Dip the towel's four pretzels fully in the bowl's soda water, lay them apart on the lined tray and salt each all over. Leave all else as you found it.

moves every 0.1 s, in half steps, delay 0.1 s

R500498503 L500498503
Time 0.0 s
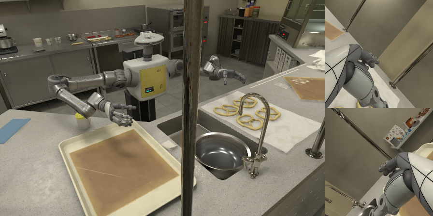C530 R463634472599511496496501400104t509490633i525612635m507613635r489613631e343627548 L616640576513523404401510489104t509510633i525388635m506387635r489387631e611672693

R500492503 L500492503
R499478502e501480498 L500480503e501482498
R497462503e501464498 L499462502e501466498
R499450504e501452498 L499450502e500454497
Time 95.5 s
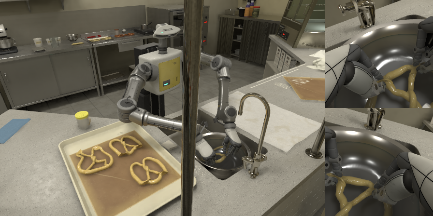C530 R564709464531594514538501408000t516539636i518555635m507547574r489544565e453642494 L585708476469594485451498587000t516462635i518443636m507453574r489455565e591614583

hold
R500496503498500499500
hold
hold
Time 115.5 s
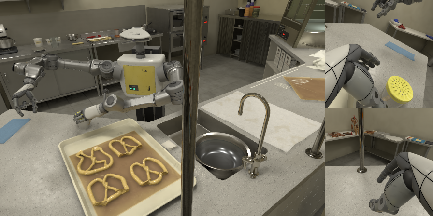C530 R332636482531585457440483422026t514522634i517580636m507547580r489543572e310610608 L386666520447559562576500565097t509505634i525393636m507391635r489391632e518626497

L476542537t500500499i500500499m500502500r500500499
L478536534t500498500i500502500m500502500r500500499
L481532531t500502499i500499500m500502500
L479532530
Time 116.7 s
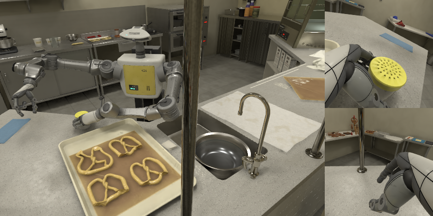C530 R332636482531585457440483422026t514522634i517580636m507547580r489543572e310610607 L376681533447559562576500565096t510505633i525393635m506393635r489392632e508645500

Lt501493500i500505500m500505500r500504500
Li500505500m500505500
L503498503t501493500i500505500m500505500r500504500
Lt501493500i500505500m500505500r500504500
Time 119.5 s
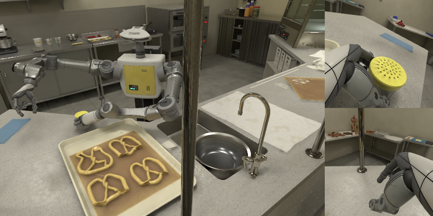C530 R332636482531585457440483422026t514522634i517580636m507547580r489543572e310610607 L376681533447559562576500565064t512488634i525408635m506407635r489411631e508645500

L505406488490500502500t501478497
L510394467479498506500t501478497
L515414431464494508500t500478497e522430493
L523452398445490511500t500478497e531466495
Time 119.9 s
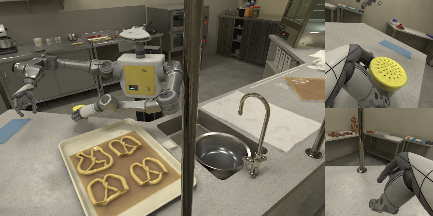C530 R331636482531585457440483422026t514522634i517580636m507547580r489543572e310610608 L376663527445563555575509565064t512488634i525408635m506407635r489412631e511628498

L527482378432488508500t500478497
L529494372429484502500t500478497r500502500
L530490377430484498500t500477497
L531490384430482492500t500477497e513490498
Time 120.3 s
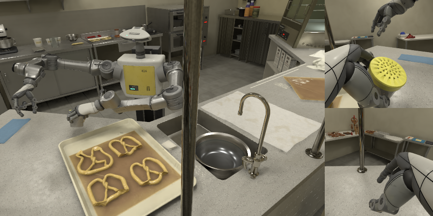C530 R332636482531585458440483422026t514522634i517580636m507547580r489543572e310610607 L380660504440577521569538561064t512488634i525408635m506407635r489412631e517627497

L532488390431480485500t500477497e504472498
L532486396432480481500t500477497e494462500
L530490404434482475500t500477497e486458501
L526492412437484469500t500477497r500502500e473452503
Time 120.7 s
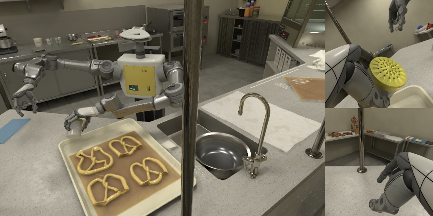C530 R332636482531585457440483422026t514522634i517580636m507547580r489543572e310610608 L387659478448581474567558546064t512488634i525408635m506407635r489412631e518622497

L521494423438486462500t500477497e461450506
L518498436440486459500t500477497e450446509
L514498444443488456500t500477497e439444513
L512500447445488450500t500477497
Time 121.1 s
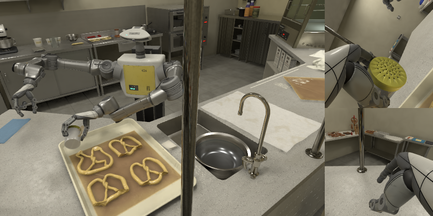C530 R332636482531585457440483422026t514522634i517580636m507547580r489543572e310610608 L392658459472570435578557527064t512488634i525408635m506407635r489412631e512612498

L509504453448488447500t500477497
L505506457452488445500t500477497e418464524
L500506473453494444500t500477497e417464529
L491504492458502442500t500477497e420466531
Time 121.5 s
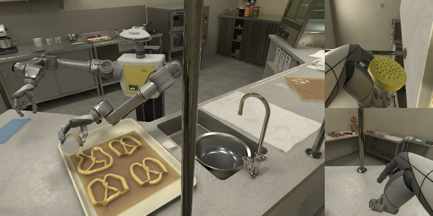C530 R331636482531585457440483422026t514522634i517580636m507547580r489543572e310610608 L395659447499546411593533517064t512488634i525408635m506407635r489412631e498603502

L486506509460508439500t500477497e424472532
L484510515462510438500t500477497
L484512515463510442500t500477497e445498524
L487510512468510448500t500477497e467520508
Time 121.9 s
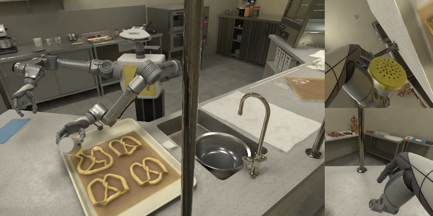C530 R331636482531585457440483422026t514522634i517580636m507547580r489543572e310610608 L392659446509515402600495508064t512488634i525408635m506407635r489412631e484596509

L480498504479506463500t500477497e487532497
L464472490492504482500t500477497e494538492
L472484492t500477497e506552484
L507538514t500477497e513564479
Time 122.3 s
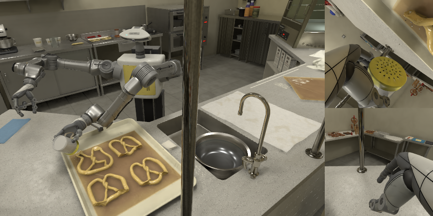C530 R332636482531585457440483422026t514522634i517580636m507547580r489543572e310610608 L387658446505497400595469506064t512488634i525408635m506407635r489412631e480600509

L525542498500500503500t500477497e514548483
L514476444499498504500t500477497e510508495
L511454430500496503500t499478497
L521514479502498504500t499478497
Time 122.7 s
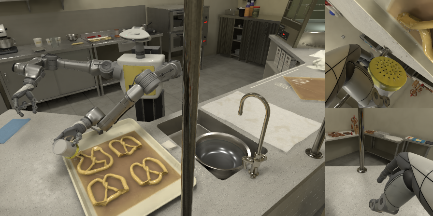C530 R332636482531585457440483422026t514522634i517580636m507547580r489543572e310610608 L388661442506497400595470506064t512488634i525408635m506407635r489412631e483607506

L523534491503498503500t499477497
L512478444t499477497e500512497
L509454428500496503500t499478497e497502500
L525514480t499478497e508520494
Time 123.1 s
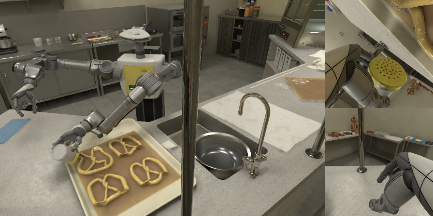C530 R332636482531585457440483422026t514522634i517580636m507547580r489543572e310610608 L391661433508499400595471508064t512488634i525408635m506407635r489412631e485610505

L532534496500498503500t499477497
L525474450500498503500t499477497
L524454439500496503500t499478497
L536514489t499478497e518516492
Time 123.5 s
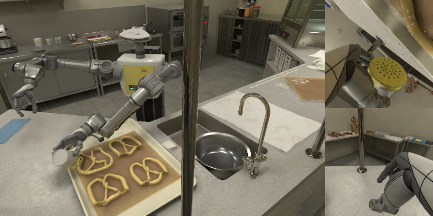C530 R332636482531585457440483422026t514522634i517580636m507547580r489543572e310610608 L395661426510499400596473510064t512488634i525408635m506407635r489412631e488612503

L539558528500498500500t499477497e514528491
L524538524t499477497
Lt499477497
Lt499477497
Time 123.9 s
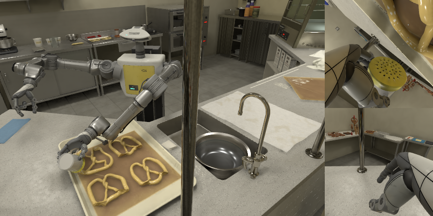C530 R332636482531585457440483422026t514522634i517580636m507547580r489543572e310610608 L401666425511500401596473511064t512488634i525408635m506407635r489412631e492614502

Lt499478497
Lt499478497
Lt499477497
Lt499477497
